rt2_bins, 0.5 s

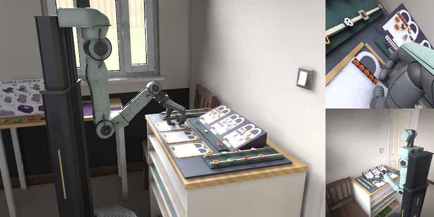R 455 169 11, 7 -17 -98, 93 36 1, 6, tips 22 38 129, 24 74 130, 8 53 89, -14 49 80. Base. Camera 495 -1429 619, -7 95 -30, 100 7 -2

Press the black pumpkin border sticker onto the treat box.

0 130 123 132 128 128 128 241 128 128 128 128 128 128 128 128 128 128 128 128 128 128 128
